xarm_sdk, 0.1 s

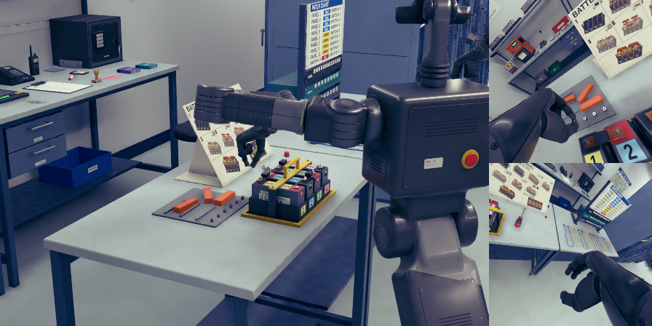R 369 -369 353, 1 0 -100, 99 17 1, 32, tips 15 24 124, 24 71 126, 6 70 125, -10 40 66, -22 39 60. L 435 316 153, 4 4 -100, -62 -78 -6, 0, tips 16 -36 124, 18 -56 125, 7 -45 62, -10 -42 56, -22 -42 51. Base. Camera -1399 940 792, 90 -30 -31, -31 -95 0
right.set_servo_cartesian([368.8, -369.3, 352.7, 179.7, 0.2, 99.8])
right.set_gripper_position(281)
right.move_thumb(14.7, 23.8, 124.2)
right.move_index(24.1, 70.7, 125.6)
right.move_middle(6.0, 70.4, 125.5)
right.move_ring(-9.6, 40.1, 65.7)
right.move_little(-21.5, 38.9, 59.6)
left.set_servo_cartesian([435.0, 315.9, 153.4, -176.6, -0.2, -38.6])
left.set_gripper_position(0)
left.move_thumb(15.9, -36.2, 123.7)
left.move_index(17.6, -55.6, 125.1)
left.move_middle(6.7, -45.3, 62.4)
left.move_ring(-10.4, -42.5, 56.0)
left.move_little(-22.0, -41.9, 51.1)
base.move(0.0, 0.0, 0.0)

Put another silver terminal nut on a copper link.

right.set_servo_cartesian([369.2, -369.8, 352.9, 179.6, 0.2, 99.9])
right.set_gripper_position(282)
right.move_thumb(14.8, 23.8, 124.8)
right.move_index(24.1, 70.9, 125.7)
right.move_middle(5.9, 70.3, 125.4)
right.move_ring(-10.4, 40.2, 65.7)
right.move_little(-21.2, 39.0, 59.1)
left.set_servo_cartesian([450.9, 264.0, 153.8, -176.2, 0.4, -22.1])
left.set_gripper_position(3)
left.move_thumb(18.4, -51.4, 118.6)
left.move_index(19.0, -40.5, 118.6)
left.move_middle(6.7, -44.4, 62.9)
left.move_ring(-10.6, -42.6, 55.6)
left.move_little(-21.6, -41.9, 51.3)
base.move(-0.1, -0.2, 0.0)
